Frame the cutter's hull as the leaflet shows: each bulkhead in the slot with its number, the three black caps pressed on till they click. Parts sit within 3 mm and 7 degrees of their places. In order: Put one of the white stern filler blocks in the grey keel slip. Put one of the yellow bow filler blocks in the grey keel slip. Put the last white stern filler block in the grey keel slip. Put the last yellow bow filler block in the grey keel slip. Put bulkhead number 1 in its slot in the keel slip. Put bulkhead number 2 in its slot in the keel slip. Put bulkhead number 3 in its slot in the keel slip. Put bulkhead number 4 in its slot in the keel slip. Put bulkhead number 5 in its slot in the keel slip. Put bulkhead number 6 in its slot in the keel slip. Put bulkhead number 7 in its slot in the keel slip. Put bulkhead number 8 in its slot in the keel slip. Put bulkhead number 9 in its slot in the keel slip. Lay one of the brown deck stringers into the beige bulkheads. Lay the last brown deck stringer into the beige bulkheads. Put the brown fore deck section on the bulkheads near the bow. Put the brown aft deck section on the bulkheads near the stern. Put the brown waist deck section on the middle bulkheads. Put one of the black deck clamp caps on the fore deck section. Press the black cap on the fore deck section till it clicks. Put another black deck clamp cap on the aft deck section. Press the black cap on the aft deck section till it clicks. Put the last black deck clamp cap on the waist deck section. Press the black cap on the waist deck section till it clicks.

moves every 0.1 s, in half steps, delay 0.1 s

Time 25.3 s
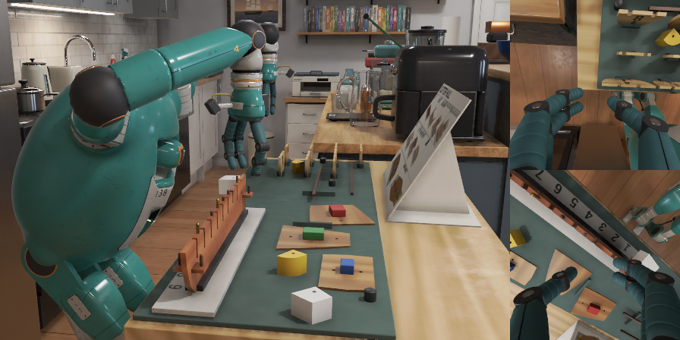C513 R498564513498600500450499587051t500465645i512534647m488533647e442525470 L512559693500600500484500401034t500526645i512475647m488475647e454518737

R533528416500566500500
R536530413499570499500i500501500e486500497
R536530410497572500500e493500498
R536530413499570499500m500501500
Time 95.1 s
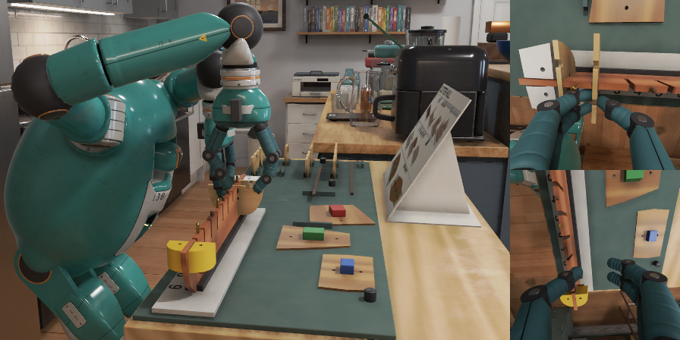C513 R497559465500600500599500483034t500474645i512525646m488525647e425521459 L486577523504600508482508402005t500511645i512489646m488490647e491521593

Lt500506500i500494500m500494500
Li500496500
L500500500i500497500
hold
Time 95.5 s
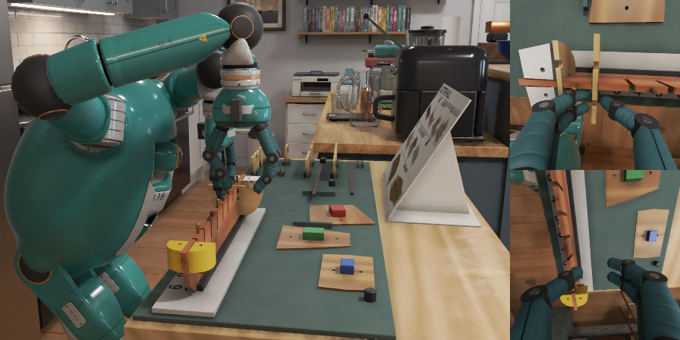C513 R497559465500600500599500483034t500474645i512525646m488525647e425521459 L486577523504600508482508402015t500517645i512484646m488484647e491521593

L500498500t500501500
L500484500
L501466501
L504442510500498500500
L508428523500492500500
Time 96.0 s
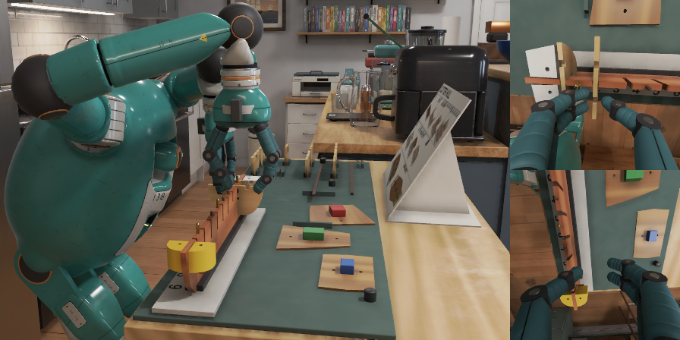C513 R497559465500600500599500483034t500474645i512525646m488525647e425521459 L486573523504600508482508402017t500518645i512483646m488483647e491519593

L519448554499484499500
L532482583499476499500
L539500598499472501500e568482596
L539506598499470501500
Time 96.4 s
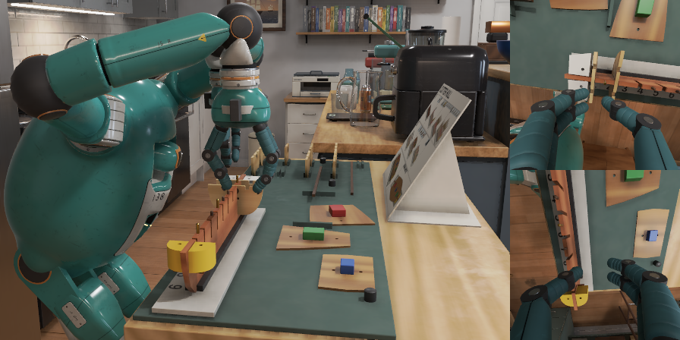C513 R497559465500600500599500483034t500474645i512525646m488525647e425521459 L490563533504600507494507400017t500518645i512483646m488483647e498512604

L536508598500470500500
L535508597500472500500t500501500i500499500m500499500
L538508597500472500500
L538508597501470501500
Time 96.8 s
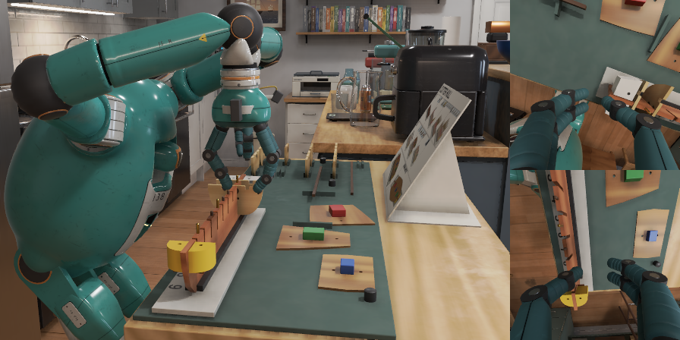C513 R497559465500600500599500483034t500474645i512525646m488525647e425521459 L499564555503600505515505401018t500518645i512483646m488483647e510510626

L536508595501470501500
L536508595500472500500i500499500m500499500
L538508597500472500500
L536508595501472501500e497502598
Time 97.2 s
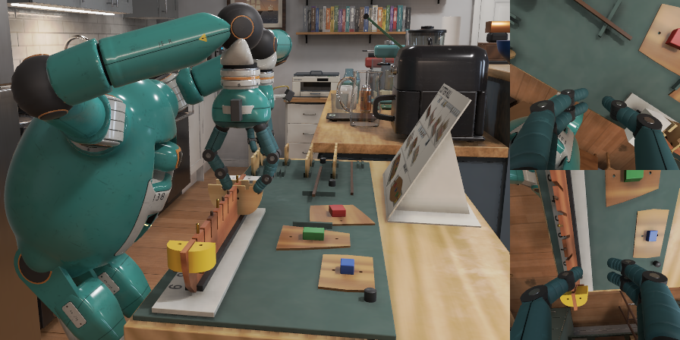C513 R497559465500600500599500483034t500474645i512525646m488525647e425521459 L507566576501600505537504407019t500519645i512482646m488482647e515511648

L536508595501472501500
L536508595500472500500t500501500
L538508597500472500500
L536508595500470500500
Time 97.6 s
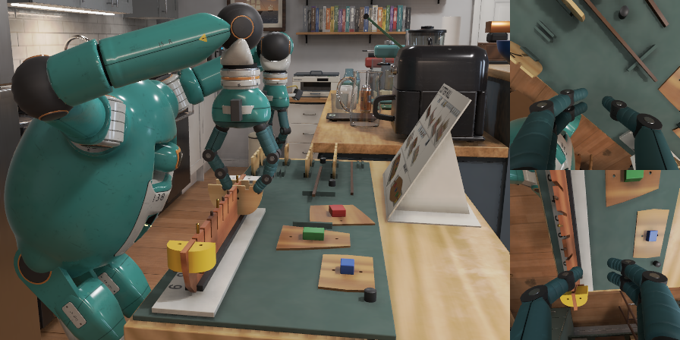C513 R497559465500600500599500483034t500474645i512525646m488525647e425521459 L515568597500600504556504417020t500519645i512482646m488482647e513512670

L536508595501470501500
L536508595500472503500i500499500m500499500e463506580
L538508597500472500500
L536508595500472500500
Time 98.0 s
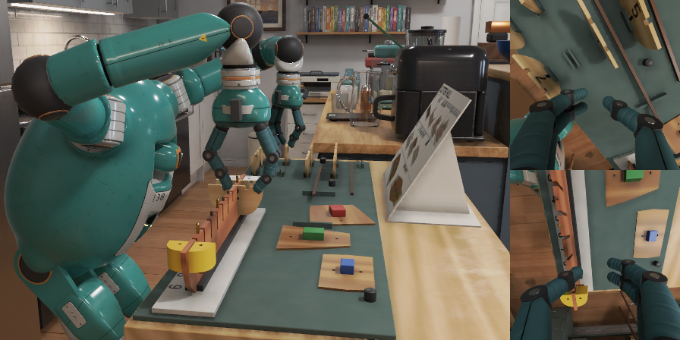C513 R497559465500600500599500483034t500474645i512525646m488525647e425521459 L524570618497600504573504432021t500520645i512482646m488482647e507515689

L536508595501472501500
L538506594501472501500t500501500
L538508594500472500500
L536508595500472500500
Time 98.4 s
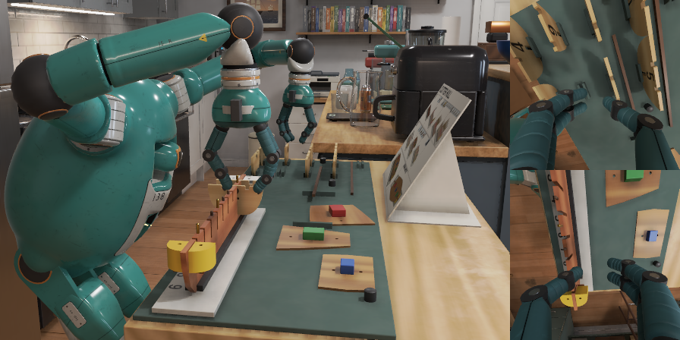C513 R497559465500600500599500483034t500474645i512525646m488525647e425521459 L532571639496600503586505449022t500520645i512481646m488481647e498518703

L538508597501470501500
L536508595501470501500i500499500m500499500
L537508593503472500500e471504525
L534506587501476499500e476498518
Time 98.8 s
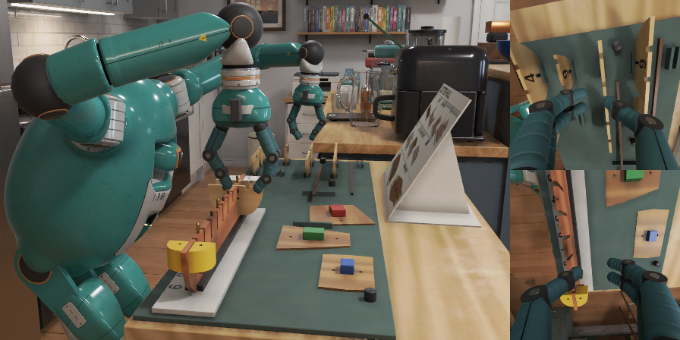C513 R497559465500600500599500483034t500474645i512525646m488525647e425521459 L540573660494600502595506469023t500521645i512481646m488481647e490521712

L526504564500482500500
L516502540500488500500
L507502519
hold
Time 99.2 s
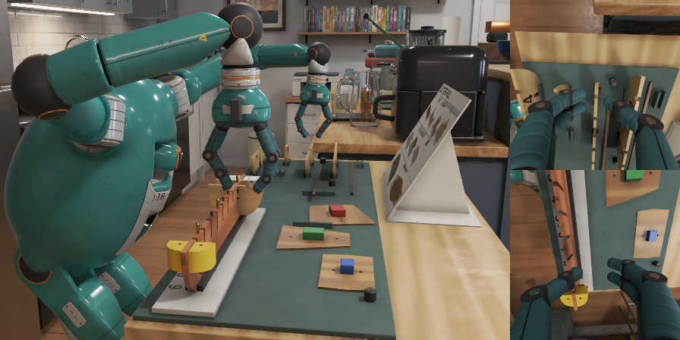C513 R497559465500600500599500483034t500474645i512525646m488525647e425521459 L546574675494600501598506483023t500521645i512480647m488480647e486521715

L500500500
hold
hold
B500497500
B500492500
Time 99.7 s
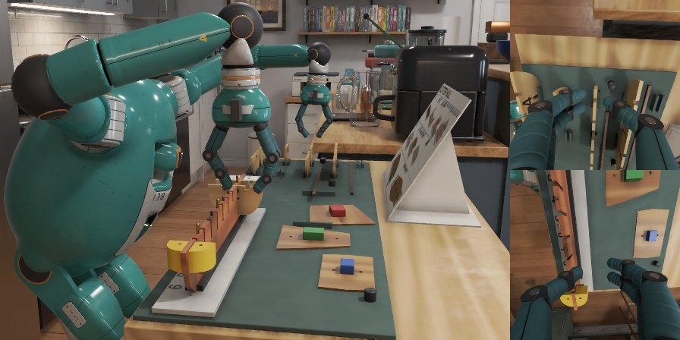C513 R497559465500600500599500483034t500474645i512525646m488525647e425521459 L546574676494600501598506484023t500521645i512480647m488480647e486521715

B500487500
B500482500
B499477500
B499472501
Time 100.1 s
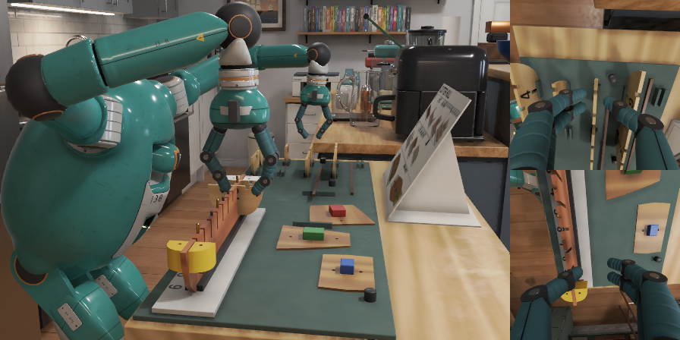C513 R496559460500600500599500483034t500474645i512525646m488525647e424521454 L545574671494600501598506483023t500521645i512480647m488480647e485521710

B499469501
B500466501
B500465500
B499465500
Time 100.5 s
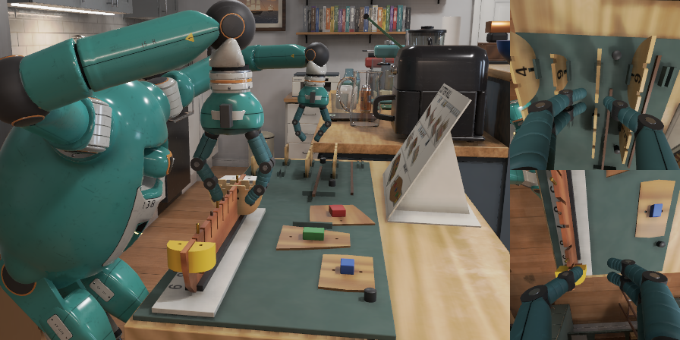C513 R494559447500600500599500484034t500474645i512525646m488525647e422521441 L543574658494600501598506484023t500521645i512480647m488480647e482521697

B499465501
B499465501
B500467500
B500470500
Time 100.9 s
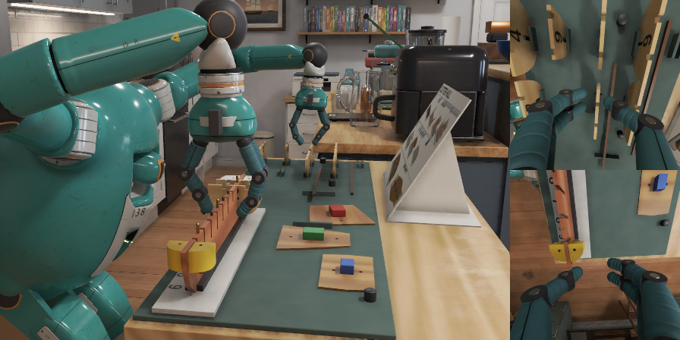C513 R491559432500600500599500484034t500474645i512525646m488525647e420521426 L540574643494600501599506484023t500521645i512480647m488480647e479521682

B499473501
B499477501
B500482500
B500487500
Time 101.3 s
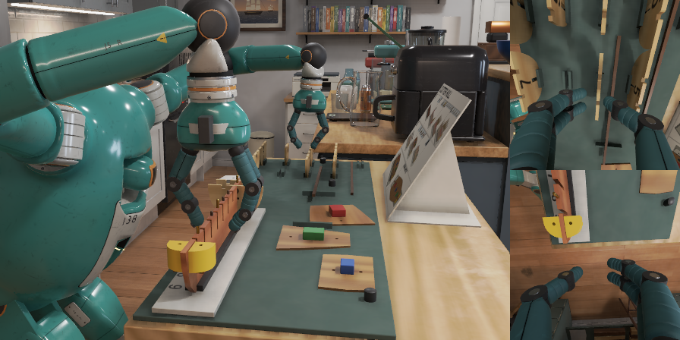C513 R489559420500600500599500484034t500474645i512525646m488525647e418521414 L537574631494600502599506484023t500521645i512480647m488480647e477521670

B500492500
hold
hold
hold
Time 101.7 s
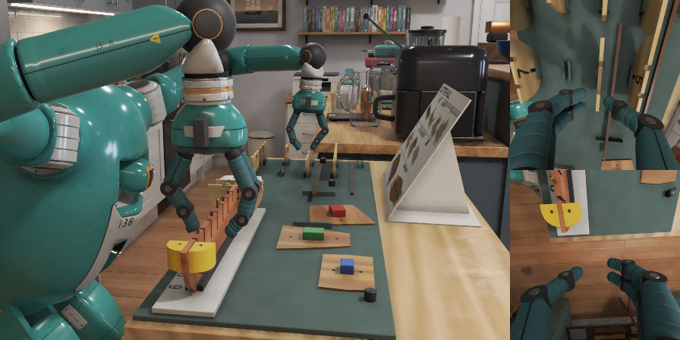C513 R489559416500600500599500484034t500474645i512525646m488525647e417521410 L537574627494600502599506484023t500521645i512480647m488480647e477521666

hold
hold
hold
hold
